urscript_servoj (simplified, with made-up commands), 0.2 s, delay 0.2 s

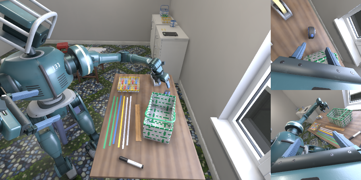R joints 65 31 -25 102 -56 89 -7, 383 -68 439, -27 89 -36, 92 13 -38, 110. L joints -3 76 14 98 -130 95 92, 388 620 179, 13 44 -89, 99 0 15, 66. Torso joints 344. Camera 821 -81 770, -56 54 -63, 69 72 1
right: servoj([1.1286, 0.5465, -0.4301, 1.7889, -0.9847, 1.5512, -0.1265])
right: rq_move(0)
left: servoj([-0.0561, 1.3189, 0.2401, 1.7054, -2.2699, 1.6575, 1.6112])
left: rq_move(101)
set_torso([0.344])

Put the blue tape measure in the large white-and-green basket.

right: servoj([1.1297, 0.5466, -0.4295, 1.7885, -0.9836, 1.5518, -0.1259])
left: servoj([0.4325, 1.1935, -0.2426, 1.3392, -2.4198, 1.7119, 1.6565])
